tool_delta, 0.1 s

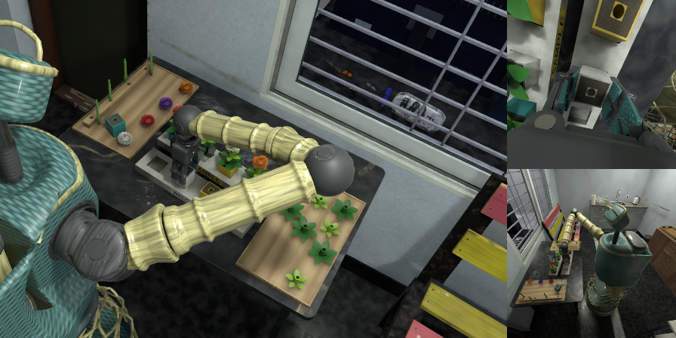R -16 1349 1048, 0 100 0, -53 0 -85, 48. Base. Camera 1428, 12 77 62, 99 -15 0

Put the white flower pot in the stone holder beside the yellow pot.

R499500510500500500495 B500500500
